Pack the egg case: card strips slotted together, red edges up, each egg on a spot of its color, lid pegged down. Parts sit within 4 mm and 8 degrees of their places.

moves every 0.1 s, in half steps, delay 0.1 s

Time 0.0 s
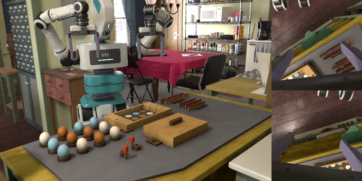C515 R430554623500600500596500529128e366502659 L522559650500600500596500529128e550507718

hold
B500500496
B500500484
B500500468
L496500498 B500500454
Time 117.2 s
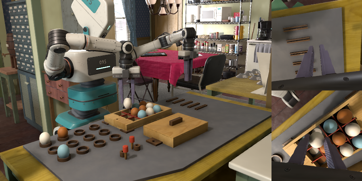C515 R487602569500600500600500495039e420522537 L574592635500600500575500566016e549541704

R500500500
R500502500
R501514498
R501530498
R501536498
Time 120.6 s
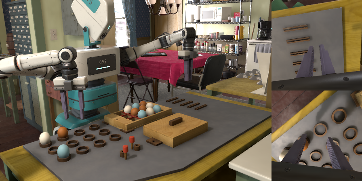C515 R430602520501600501600499494055e358546531 L574592635500600500575500566016e549541704

R451510456
R473516474
R488512489
hold
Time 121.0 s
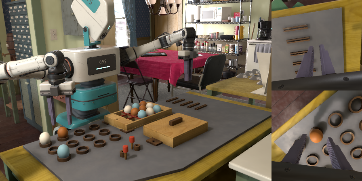C515 R421605511500600500600500494055e351554534 L574592635500600500575500566016e549541704

hold
hold
R502520501500498500500
R504538500
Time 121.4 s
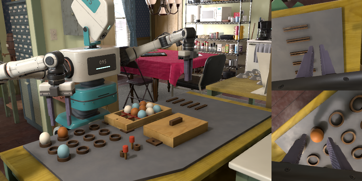C515 R421605511500600500600500494055e351554534 L574592635500600500575500566016e549541704

R503540499
R500530500500500500481
R499518502
R500508500
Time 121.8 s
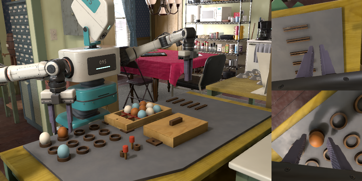C515 R421613511500600500600500495055e350556534 L574592635500600500575500566016e549541704

hold
hold
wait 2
R500486500
R500466500
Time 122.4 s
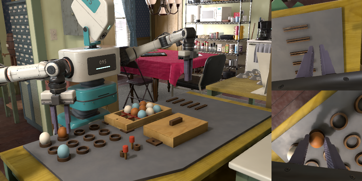C515 R421613511500600500600500495038e350556534 L574592635500600500575500566016e549541704

R504438500e511474497
R512418504e519460494
R541430517
R572458531
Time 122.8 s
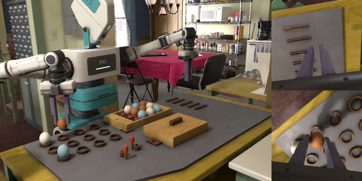C515 R422601512500600500600500495038e352551533 L574592635500600500575500566016e549541704

R590482536
R596496537
R597502540e580450486
R597500540e584454490
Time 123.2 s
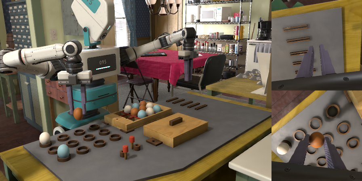C515 R440595519499600500600501495038e367539529 L574592635501600500575500566016e549541704

R597500540e589460495
R598500538
R598500538
R597500540
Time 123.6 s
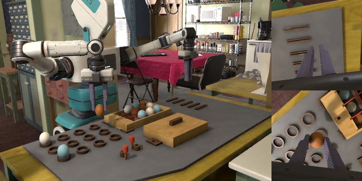C515 R464595529499600500600501495038e392529528 L574592635501600500575499566016e549541704

R595500539
R595502539e593484520
R591510537
R581520531
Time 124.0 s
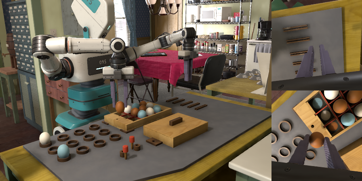C515 R485596538499600500600501495038e413526532 L574592635501600500575499566016e549540704

R551528520
R523528508
R506518501
hold
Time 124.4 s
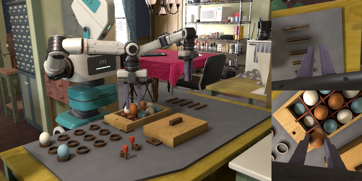C515 R495601542499600500600501494038e421528534 L574592635500600500575500566016e549540704

hold
hold
hold
R501512498
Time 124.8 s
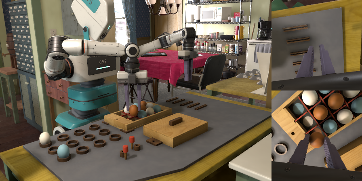C515 R495602542500600500600500495038e420528533 L574592635500600500575500566016e549540704

R501526498
R500534500500502500500
R500532500
R498526499
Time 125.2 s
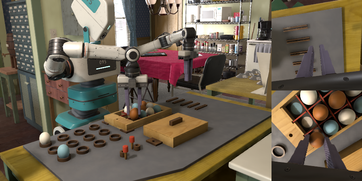C515 R495608542500600500600500494038e421531532 L574592635500600500575500566016e549540704

R500518500
R500512500
R500506500500500500517
hold
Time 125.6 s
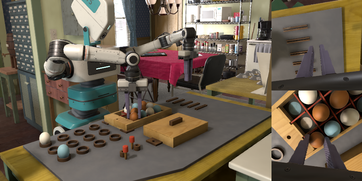C515 R495611542500600500600500494038e421532532 L574592635500600500575500566016e549540704

hold
hold
hold
hold
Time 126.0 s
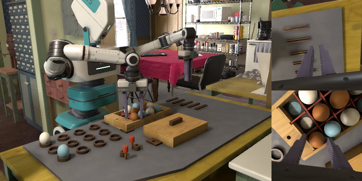C515 R495611542500600500600500494055e421532532 L574592635500600500575500566016e549540704

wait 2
R500486500
R496470498e494480508
R478458491
R455456478
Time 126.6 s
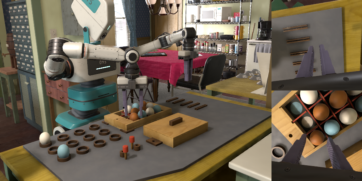C515 R493605541500600500600500494055e419529532 L574592635500600500575500566016e549541704

R432472466
R415490460
R408498456
R406500455
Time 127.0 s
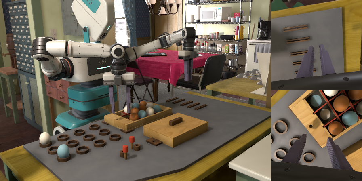C515 R478601533501600500600499494055e406529529 L574592635500600500575500566016e549541704

R408502456e411514494
R408502456
R407500458
R408500456
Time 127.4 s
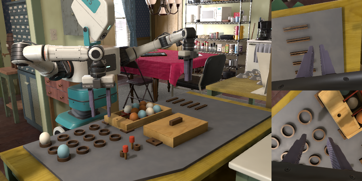C515 R458602524501600500600499494055e385533527 L574592635500600500575500566016e549541704

R409500454
R408500456e425534514
R408500456
R410500457
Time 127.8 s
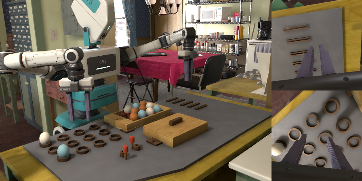C515 R438601514501600500600499494055e366541529 L574592635500600500575500566016e549541704

R409500454
R409500454
R411502458
R419504460
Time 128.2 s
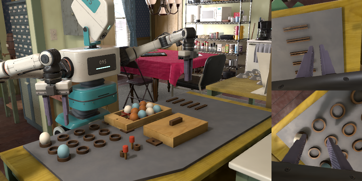C515 R418602504501600500600499494055e352552533 L574592635500600500575500566016e549541704

R443512470
R468516483
R488510493
hold
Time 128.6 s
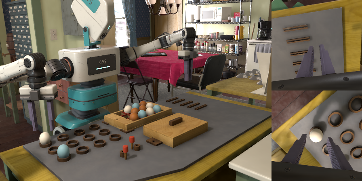C515 R407604498501600500600499494055e346559537 L574592635500600500575500566016e549541704

hold
hold
hold
R502522501
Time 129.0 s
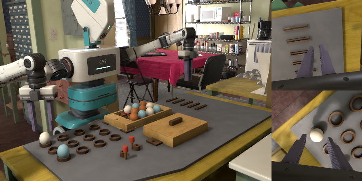C515 R407604498500600500600500494055e346559537 L574592635500600500575500566016e549541704

R502542501500498500500
R500542500
R500530500500500500481
R500518500
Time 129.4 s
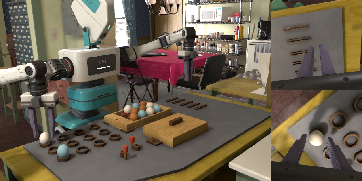C515 R407612498500600500600500495055e345561538 L574592635500600500575500566016e549541704

R500508500
hold
hold
hold
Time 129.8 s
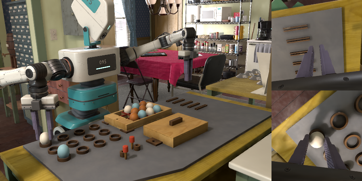C515 R407614498500600500600500494039e345561538 L574592635500600500575500566016e549541704

hold
R500500500500500500497
R500500500500500500497
R500500500500500500497
hold
R500496500
R500482500
R500464500
R503436504
R511418508
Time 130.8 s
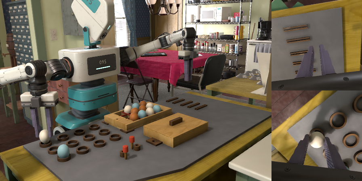C515 R407610498500600500600500494039e345561537 L574592635500600500575500566016e549541704

R542432527
R571462545e534450482
R586486556
R589494558
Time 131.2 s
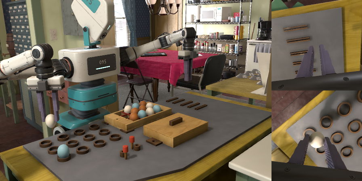C515 R416596504500600500600500494039e351552534 L574592635500600500575500566016e549541704

R591500559
R591502559
R591502559
R593502560e572452488
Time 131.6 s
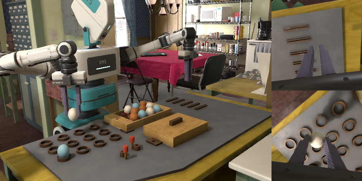C515 R435595517499600500600501494039e363542530 L574592635500600500575500566016e549541704

R594502558e579452492
R592500558e583458496
R591500559e586464500
R593500560e590468505
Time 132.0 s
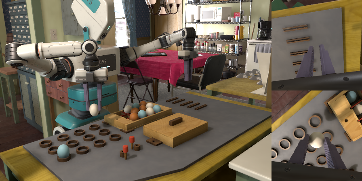C515 R455595530499600500600501494039e381532528 L574592635501600500575499566016e549541704

R594500558e593472508
R592502558e593480513
R586510555e588486517
R578518550
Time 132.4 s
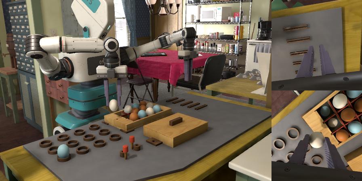C515 R475595543499600500600501494039e402526530 L574592635501600500575500566016e549540704

R550526533
R522530514
R505520503
hold
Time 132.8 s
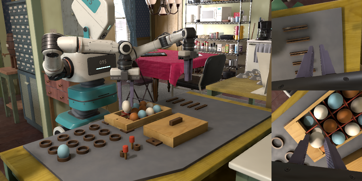C515 R486601551499600500600501494039e414526533 L574592635500600500575500566016e549541704

hold
hold
R499516497
R499532497
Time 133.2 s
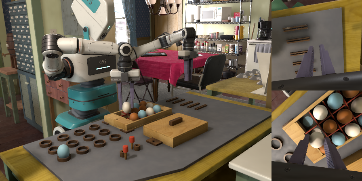C515 R487602551500600500600500494039e414526532 L574592635500600500575500566016e549541704

R499536497
R499532497
R500526500
R500520500
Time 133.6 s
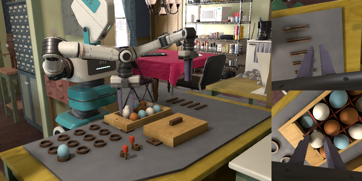C515 R486609551500600500600500494039e415529531 L574592635500600500575500566016e549541704

R500510500
R500504500500500500516
R500502500
hold
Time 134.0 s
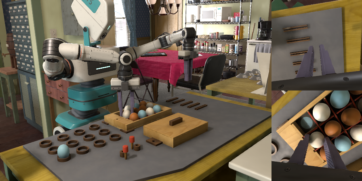C515 R486612551500600500600500494039e415531531 L574592635500600500575500566016e549541704

hold
hold
hold
R500484500
R497468496e492482507
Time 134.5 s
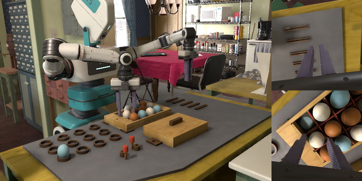C515 R486611551500600500600500494055e415531530 L574592635500600500575500566016e549541704

R487456482
R474454464
R459468440
R448488423
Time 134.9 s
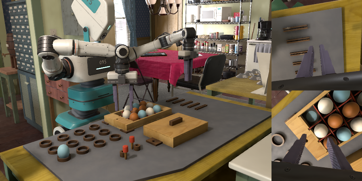C515 R481602543500600500600500494055e407528530 L574592635500600500575500566016e549541704

R443500416e436514484
R443502416
R445500416
R443500416
